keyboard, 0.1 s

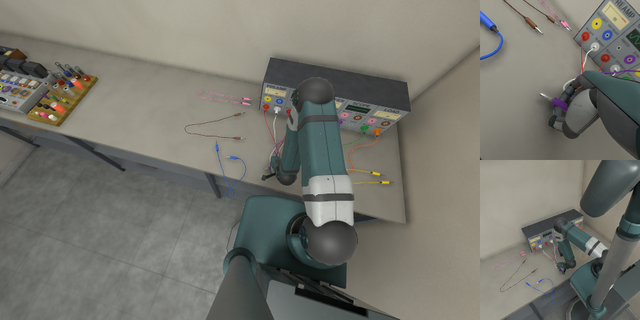R 171 909 358, -6 100 0, 6 0 100, 3, tips 18 33 106, 18 59 107, 6 44 68. Base. Camera 1756, 0 91 41, 100 0 0

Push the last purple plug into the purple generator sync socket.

> a1 e3 j2 x3 thumb 0 -1 0 index 0 1 1
